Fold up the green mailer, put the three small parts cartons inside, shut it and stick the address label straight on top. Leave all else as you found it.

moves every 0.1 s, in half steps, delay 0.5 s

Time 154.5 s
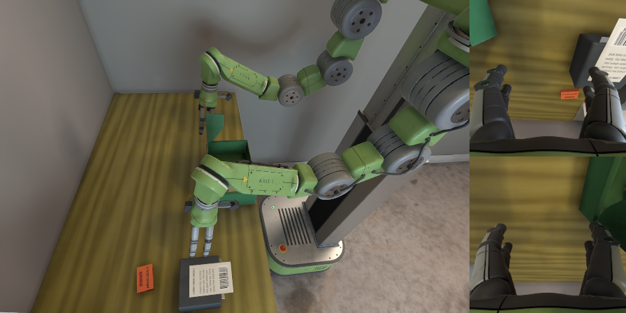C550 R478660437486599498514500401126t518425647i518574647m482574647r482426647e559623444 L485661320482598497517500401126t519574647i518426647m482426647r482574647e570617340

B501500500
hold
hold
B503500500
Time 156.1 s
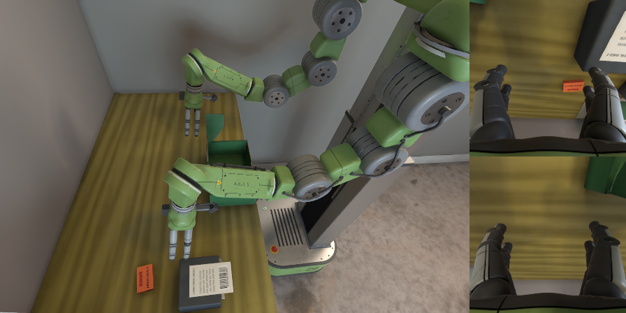C550 R467659435486599498514500401126t518425647i518574647m482574647r482426647e548623442 L474661319482598496517500402126t519574647i518426647m482426647r482574647e559617338

hold
hold
L478502467499498504500t500497500i500503500m500503500r500497500
L446510432499494506500t500491500i500509500m500509500r500491500
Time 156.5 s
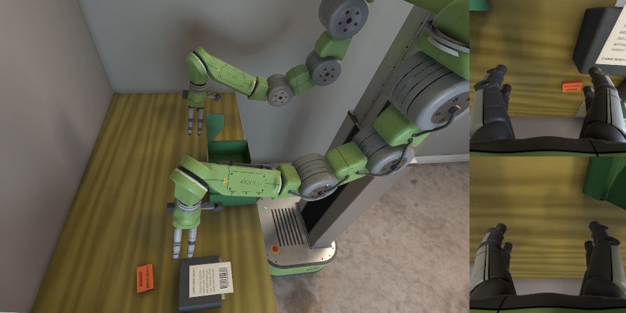C550 R466660435487599498514500401126t518425647i518574647m482574647r482426647e548623442 L473662319482598497517500402126t519574647i518426647m482426647r482574647e558617338

L433516417498490510500t500489500i500512500m500512500r500489500
L433518417497488514500t500490499i500511499m500511499r500490499
L437518420494486517500t500492499i500510499m500511499r500490499
L443514427494486521500t500494500i500504500m500504500r500491500
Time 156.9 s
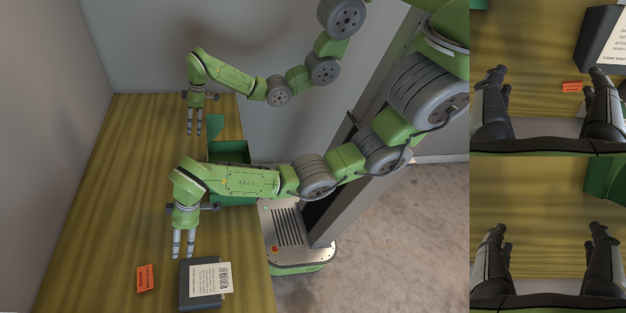C550 R467659435486599498514500401126t518425647i518574647m482574647r482426647e548623442 L472662316481598496518500402126t519573647i518427647m482427647r482573647e557617337

L468508455495490515500t500495500i500505500m500505500r500495500
L491500484t500496500i500501500m500501500r500499500
Lt500497501i500516500m500516500r500486500
Lt500502500i500502500m500502500r500498500
